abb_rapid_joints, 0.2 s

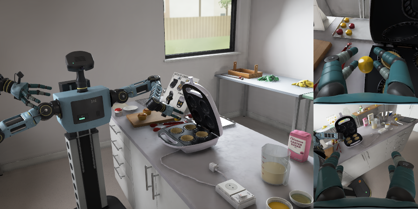R joints 23 73 43 119 -47 90 -84, 319 -269 406, 45 79 -41, 79 -57 -22, 112, tips 19 -66 131, 19 66 131, -19 66 131, -19 -66 131. L joints 10 101 -16 135 -133 116 33, 337 518 136, 3 86 -52, 100 -4 -1, 34, tips 19 25 131, 19 -25 131, -19 -26 131, -19 26 131. Torso joints 675. Base. Camera 1547 -449 700, -79 53 -30, 56 82 -5
T_ROB_R: MoveAbsJ [23.0,73.3,42.9,118.7,-47.0,90.0,-83.8], vmax, fine, tool0;
T_ROB_R: g_MoveTo 111.7;
T_ROB_R: Set_thumb [18.6,-65.8,131.2];
T_ROB_R: Set_index [18.6,65.7,131.2];
T_ROB_R: Set_middle [-18.6,65.7,131.2];
T_ROB_R: Set_ring [-18.6,-65.7,131.2];
T_ROB_L: MoveAbsJ [10.2,100.8,-16.5,134.7,-133.4,115.7,33.2], vmax, fine, tool0;
T_ROB_L: g_MoveTo 33.8;
T_ROB_L: Set_thumb [18.6,25.1,130.8];
T_ROB_L: Set_index [18.6,-24.9,131.0];
T_ROB_L: Set_middle [-18.6,-25.6,131.2];
T_ROB_L: Set_ring [-18.6,26.4,131.2];
Set_torso [675.0];
Set_base [0.0,0.0,0.0];

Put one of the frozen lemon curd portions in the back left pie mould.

T_ROB_R: MoveAbsJ [23.1,73.3,42.9,118.6,-47.0,90.1,-83.7], vmax, fine, tool0;
T_ROB_L: MoveAbsJ [-13.5,105.9,7.2,133.1,-132.1,107.7,31.3], vmax, fine, tool0;
T_ROB_L: g_MoveTo 34.1;
T_ROB_L: Set_thumb [18.6,25.2,130.9];
T_ROB_L: Set_index [18.6,-25.4,130.6];
T_ROB_L: Set_middle [-18.6,-18.3,129.4];
T_ROB_L: Set_ring [-18.6,17.6,129.3];
Set_base [0.0,0.1,0.0];
